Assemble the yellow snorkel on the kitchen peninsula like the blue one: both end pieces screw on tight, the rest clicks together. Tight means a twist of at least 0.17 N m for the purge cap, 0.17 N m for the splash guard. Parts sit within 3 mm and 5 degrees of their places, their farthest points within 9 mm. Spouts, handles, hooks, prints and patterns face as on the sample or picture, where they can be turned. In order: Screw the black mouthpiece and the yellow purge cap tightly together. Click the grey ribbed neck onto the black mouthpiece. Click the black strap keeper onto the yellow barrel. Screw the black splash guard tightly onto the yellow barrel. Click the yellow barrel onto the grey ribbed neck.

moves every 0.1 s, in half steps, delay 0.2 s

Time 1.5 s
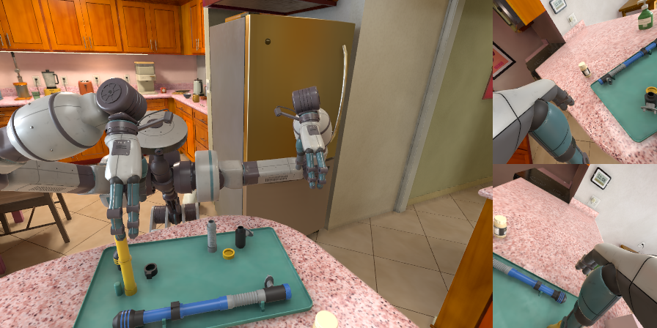C522 R441580375499600500518500402119t521486652i530630654m506630655e329568404 L551587450501600500482500598119t521514652i530370654m506370654e582618541

hold
R500496500 L500498500
R500490500e503498498 L500490500e500490503
R500480503e505492496 L500480503e500480503
R500470503e506482498 L500470503e499468506
R500460503e506472501 L500462503e498460507
R500452503e505466504 L498454501e499450508
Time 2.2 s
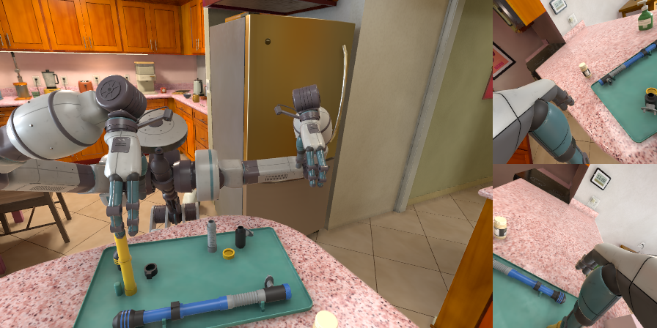C522 R441577375500600500518500402119t521486652i530630654m506630655e330568403 L551584450501600500482500598119t521514652i530370654m506370654e582616541

R498448501e508464504 L498448501e497444510
R500452500e505464504 L500450500e497448510
R500458500e502464503 L500456500e499454508
R500456500e501460504 L502458499e499456508
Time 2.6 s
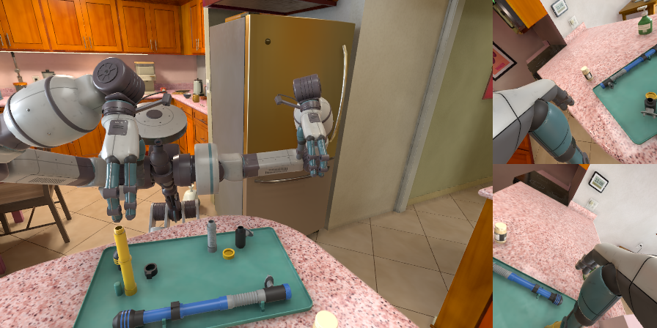C522 R441568376500600500518500402119t521486652i530630654m506630655e331561404 L551575450501600500482500598119t521514652i530370654m506370654e581606542

R500454500497500500500e501458504 L500456500497500500500e499454508
R500450500e502456506 L500450500e497448510
R500456500e502458506 L500454503e499452508
R500454500e502456506 L500454500e498450507
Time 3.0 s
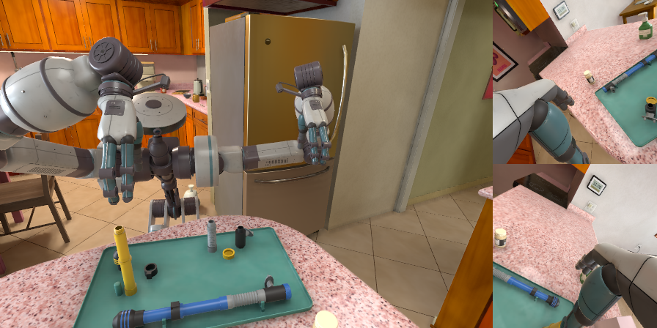C522 R441558376500600499518499402119t521486652i530630654m506630655e332553405 L551566450501600499482501598119t521514652i530370654m506370654e581596544

R500454500e502456506 L500454500e498448507
R500450500e502454506 L500450500e497444510
R498450501e502452509 L500450503e497446510
R500452503e500454507 L498454501e497448510
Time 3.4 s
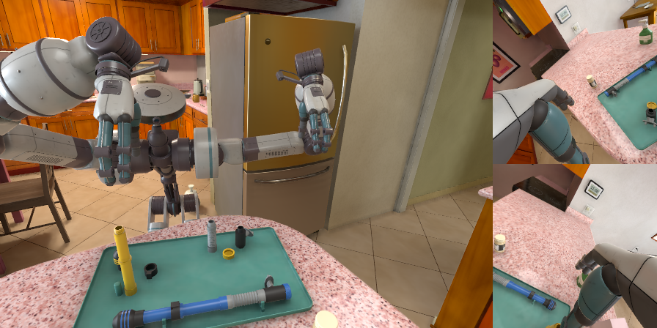C522 R441548376500600499518499402119t521486652i530630654m506630655e332544406 L551556450501600499482501598119t521514652i530370654m506370654e580585546

R500454503e500454507 L500454500e497448510
R501452502e500452510 L500452500e497446512
R500454500e500454510 L501456502e497450512
R500458500e499458508 L500458503e497454512
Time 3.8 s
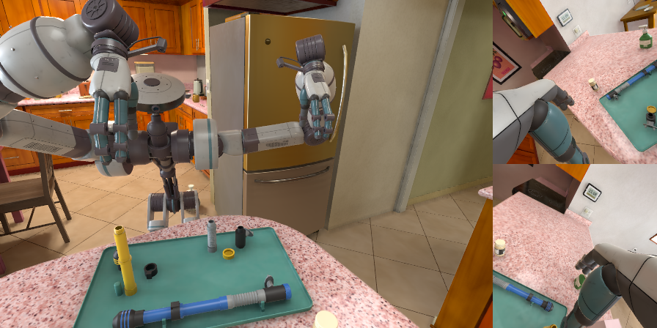C522 R441538376500600499518499402119t521486652i530630654m506630655e332534408 L551546451501600499482501598119t521514652i530370654m506370654e580574548

R500456503e499454511 L501456502e497450512
R500456503e499454511 L500456500e497448515
R498456501e497454512 L498458501e496448518
R500454500e498452514 L498456501e496446521
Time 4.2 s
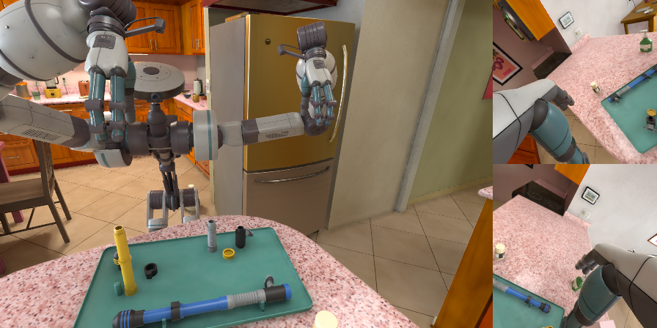C522 R441529376500600499518499402119t521486652i530630654m506630655e332525410 L551537451501600499482501598119t521514652i530370654m506370654e579563550

R500458500e498452517 L500458500e496444521
R500458500e498452517 L501458502e494442525
R500460500e497454520 L501460502e494440528
R502462499e497456520 L502462499e492436529
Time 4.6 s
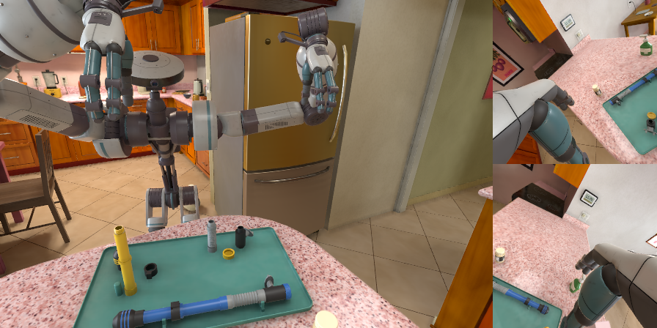C522 R441520377500600499518499402119t521486652i530630654m506630655e332515413 L551528451501600499482501598119t521514652i530370654m506370654e578551554

R500472497e497462520 L500470497e492436532
R501482494e497468520 L501478494e492442532
R501496492e499484511 L501490494500500500500e493458523
R501508492503500500500 L502504493
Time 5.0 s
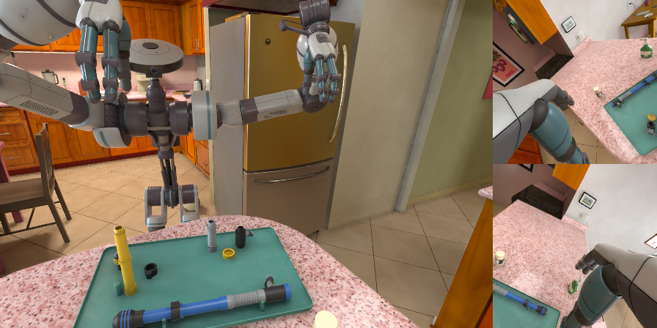C522 R441512377500600499518499402119t521486652i530630654m506630655e332506417 L551520451501600499482501598119t521514652i530370654m506370654e576538560

R501510492 L502506493
hold
hold
hold
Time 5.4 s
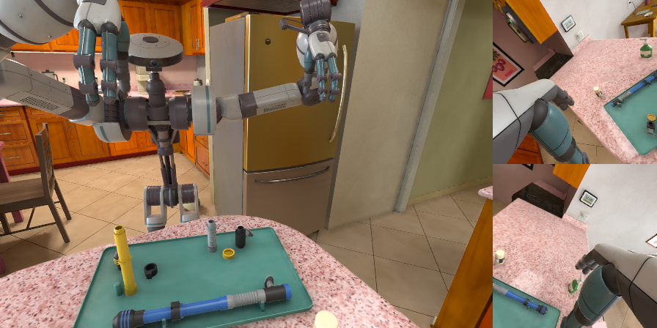C522 R441514375499600500518501402119t521486652i530630654m506630655e332505418 L551520450501600500482500598119t521514652i530370654m506370654e575533563

hold
L498496501500498500500
L501498492498496501500
L505498484497494502500
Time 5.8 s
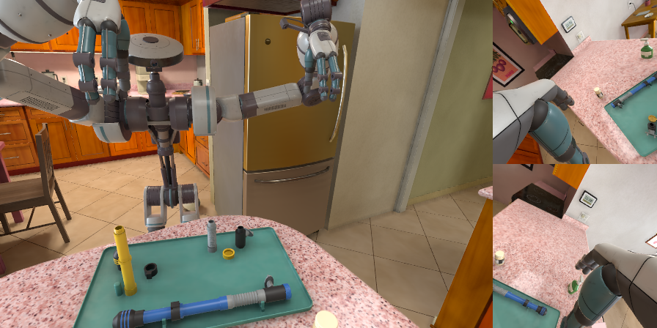C522 R441513375499600500518500402119t521486652i530630654m506630655e332505418 L551520450501600499482501598119t521514652i530370654m506370654e575533563

L507498477494494502500
L508496468491490502500
L511496461488488504500
L512496453484486505500
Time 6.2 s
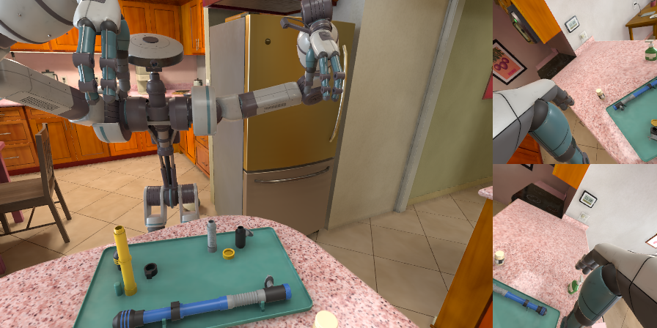C522 R441513375499600500518500402119t521486652i530630654m506630655e332505418 L552520446500600498479502598119t521514652i530370654m506370654e575531563

L516496445482484506500
L518496435481484505500
L521494429479482506500
L521494426475482507500
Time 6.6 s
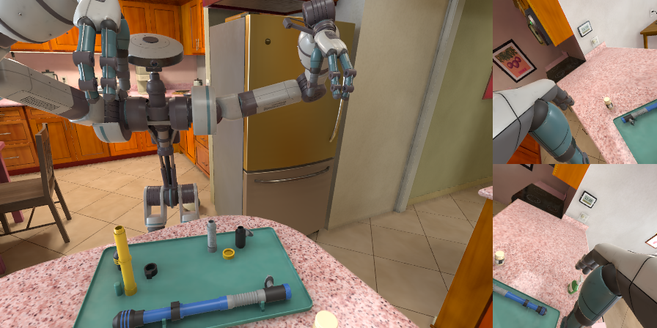C522 R441513375499600500518500402119t521486652i530630654m506630655e332505418 L554519437497599488469511595119t521514652i530370654m506370654e574528562

L520492421473482508500
R500498503 L519492417470484508500
L518490413469486509500
L519492410467488510500
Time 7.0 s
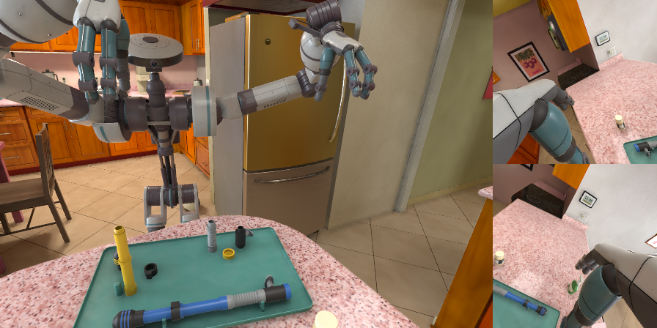C522 R441513375499600500518500402119t521486652i530630654m506630655e332505418 L558518423495597475459521589119t521514652i530370654m506370654e573522560

L515492408466490511500
L508494408465494510500e495478474
L500496409465498510500e492472470
L492498411466502511500e493474465
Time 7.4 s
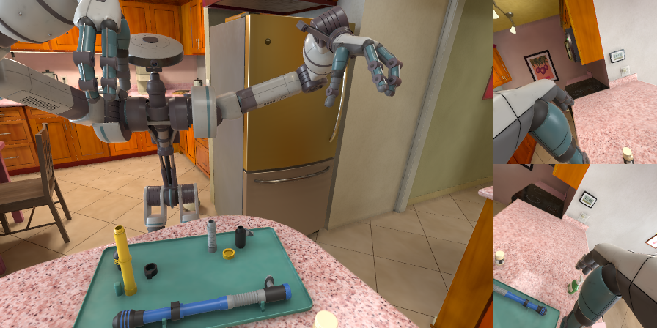C522 R441513375499600500518500402119t521486652i530630654m506630655e332504418 L562515401491588453448536577119t521514652i530370654m506370654e572517555

L484502414468508514500e494478459
L476506417469512516500e494480456
L472512421471516518500e493482452
L467514427475520520500e492482451
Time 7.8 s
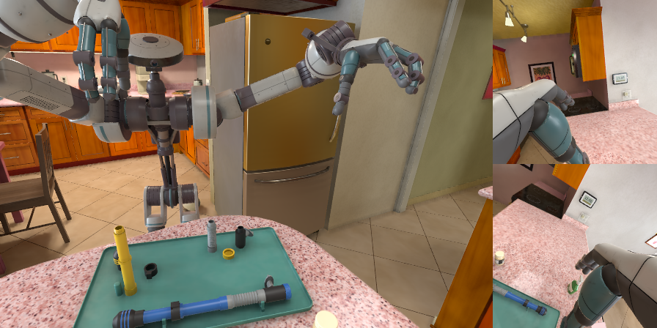C522 R441512375499600500518500402119t521486652i530630654m506630655e332504418 L560514382483574435446548569119t521514652i530370654m506370654e570510548

L464518434477524520500e492486448
L462518441480526523500e491488446
L461520449484530525500
L463526458488532524500e493500442
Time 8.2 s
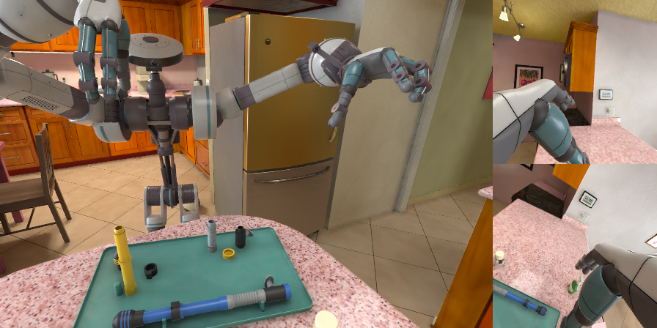C522 R441513375499600500518500402119t521486652i530630654m506630655e332504418 L553516367465559427448553567119t521514652i530370654m506370654e568505537

L464526467491532525500e496506445
L465532474495534526500e492502443
L464536482500536526500e490502437
L461540489504538525500e489504443
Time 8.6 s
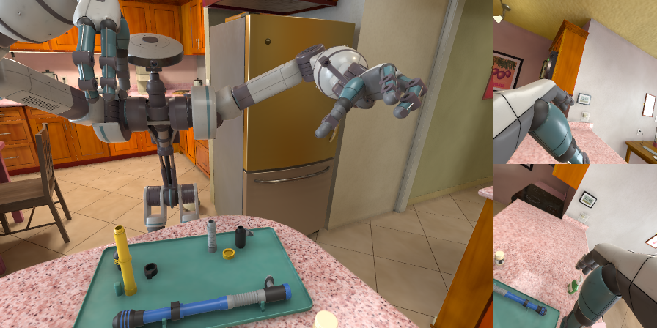C522 R441513375499600500518500402119t521486652i530630654m506630655e332504418 L544520358441545433455551574119t521514652i530370654m506370654e566503526

L461544495508538524500e488506441
L463548501511538521500e486506443
L463550508514538522500e486510440
L465550514517536519500e487510447
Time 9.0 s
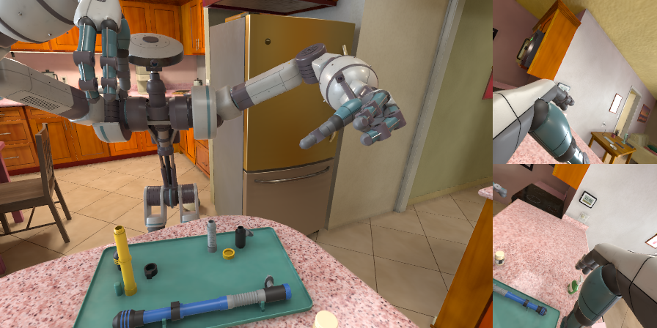C522 R441513375499600500518500402119t521486652i530630654m506630655e332504418 L535528356419534452467542585119t521514652i530370654m506370654e563503513

L469552519519536518500e486512445
L471550522521536517500e487516447
L476550524522534516500
L478546524524532514500
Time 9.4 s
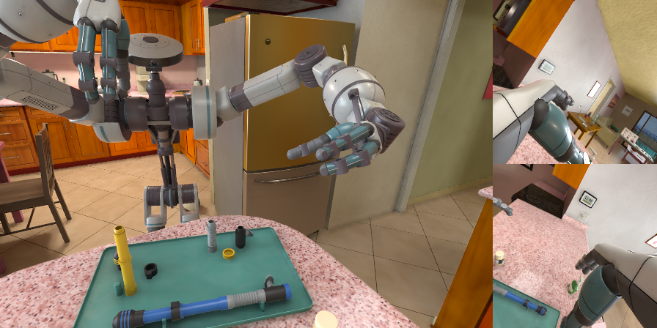C522 R441513375499600500518500402119t521486652i530630654m506630655e332504418 L527538359406526479486528595119t521514652i530370654m506370654e561505502

L481542525524530512500
L484542525523528510500
L487538525522526509500
L490536526522524509500
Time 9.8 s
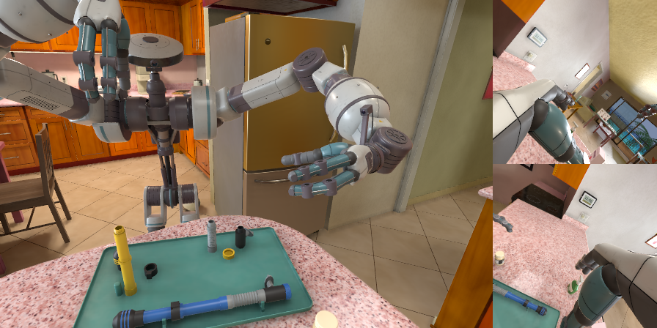C522 R441513375499600500518500402119t521486652i530630654m506630655e332504418 L522547365402517504506511599119t521514652i530370654m506370654e558509493

L493528523520522507500e493518475
L495526519516518505500
L495520516514514505500
L495516514512512503500
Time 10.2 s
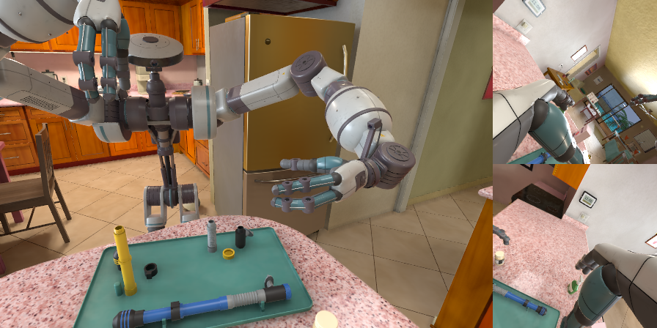C522 R441513375499600500518500402119t521486652i530630654m506630655e332504418 L520554371403509523523497597119t521514652i530370654m506370654e556512486

L497512512510510503500
L498510507507508502500
L500504503
hold
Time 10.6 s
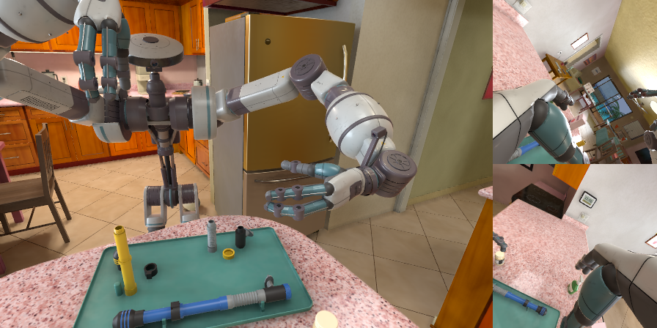C522 R441512375499600500518500402119t521486652i530630654m506630655e332504418 L519558375405504532531489594119t521514652i530370654m506370654e555514483

hold
hold
hold
R501502502
R507504502502500496500
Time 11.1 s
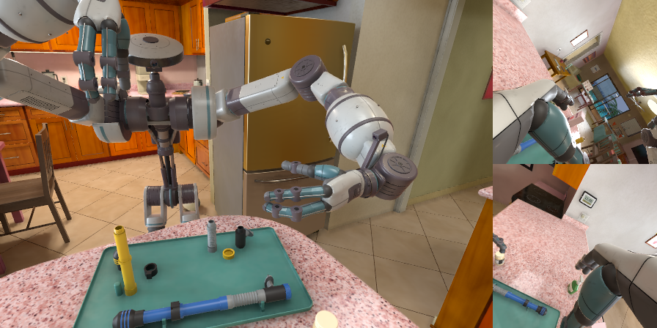C522 R441512375499600500518500402119t521486652i530630654m506630655e332504418 L519558375406503534533488594119t521514652i530370654m506370654e555514482

R514508505505502494500e500502500
R519510508507502490500
R525512513510502487500e500500500
R531518517513502485500e497502500
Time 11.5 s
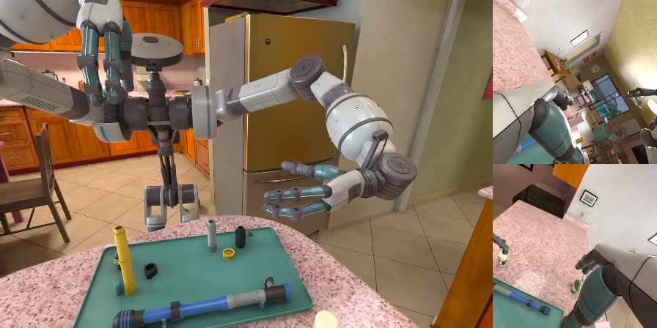C522 R442514376502600501518501402119t521486652i530630654m506630655e332505418 L519558375406503534533488594119t521514652i530370654m506370654e554514482

R536518520517504482500e499504498
R540516525519506478500e499504498
R546520530523508474500e499510496
R548520533526510472500e504508495
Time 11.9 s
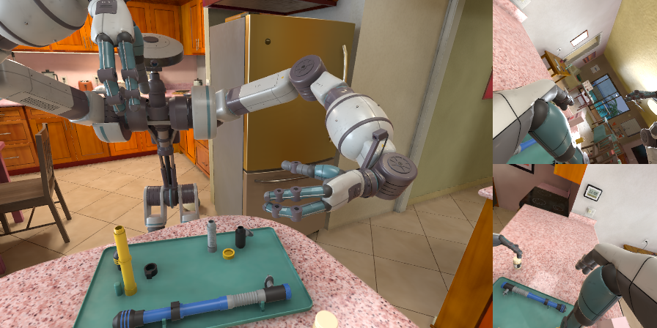C522 R450517380514598512516509402119t521486652i530630654m506630655e332505418 L519558375406503534533488594119t521514652i530370654m506370654e554514482

R554518537531510471500e500506497
R557518542535512470500e502508496
R558516546541516468500e504510495
R559512548546520467500e501512494
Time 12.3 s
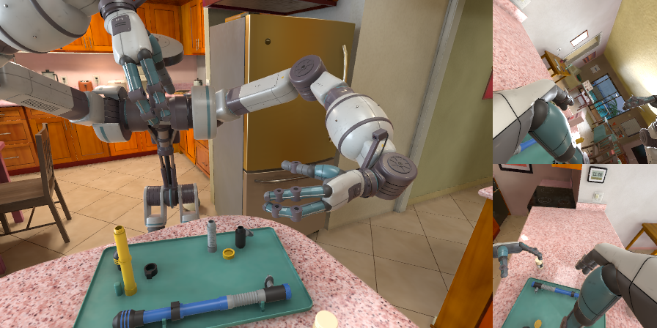C522 R461521388533590529513526404119t521486652i530630654m506630655e333506417 L519558375406503534533488594119t521514652i530370654m506370654e554514482

R561508549551522468500e501512494
R561504549557524469500e502514493 L500502500
R559496548562528470500e502514493
R557490544566530472500e501512494
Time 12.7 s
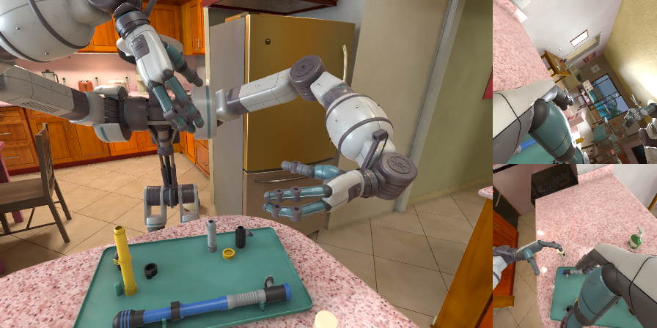C522 R475522399556567548508554416119t521486652i530630654m506630655e333508416 L519558375406503534533488594119t521514652i530370654m506370654e554514482

R555486541572532472500e502514493
R552482535577536476500e502516493
R551478527584538478500e502516493
R546480517591538483500e504518492
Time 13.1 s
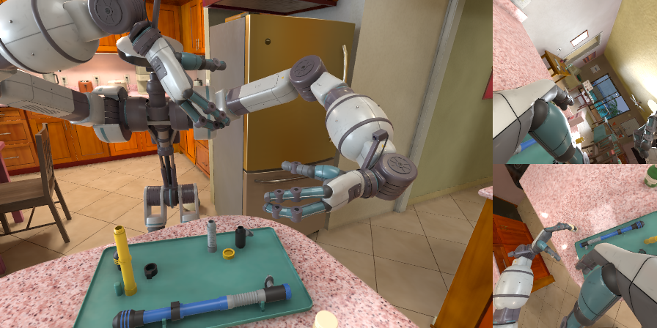C522 R487518409578528556507586449119t521486652i530630654m506630654e334511415 L520558375406503534533488594119t521514652i530370654m506370654e554515482

R543482507593538486500e504518492
R540480497598540490500e502516493
R537484486602540495500e505514494
R533492477606538497500e504518492
